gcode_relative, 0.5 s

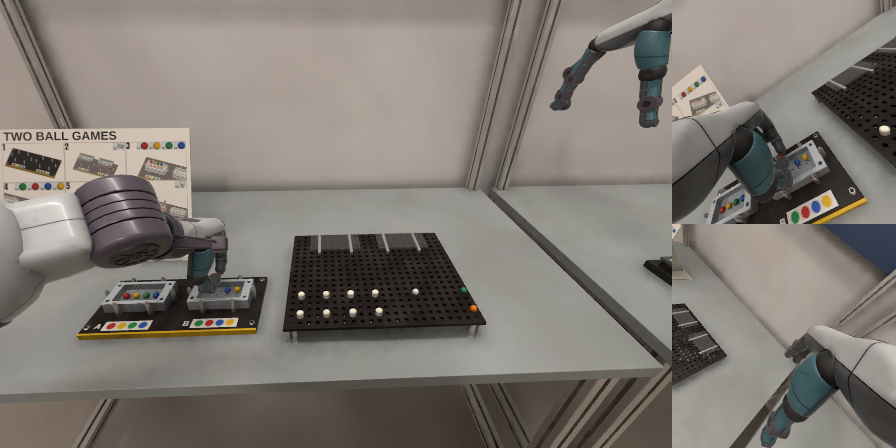R 602 -675 1139, 0 0 -100, 100 0 0, 119, tips 21 -14 152, 30 130 154, 6 130 155. L 762 -8 859, 11 -5 -99, -92 36 -12, 0, tips 24 -45 133, 27 -71 136, 9 -54 84. Base. Head -23 31. Camera 262 -35 1246, 79 -34 -52, -39 -92 0

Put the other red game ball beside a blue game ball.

T2 G91 G1 X3.5 Y5.4 Z-20.4 A0.1 B-0.3 C0.4 S0.0
T2 M100 (thumb) 1.3 -2.4 0.5
T2 M100 (index) 0.8 0.2 -1.0
T2 M100 (middle) 0.0 -0.7 -1.2
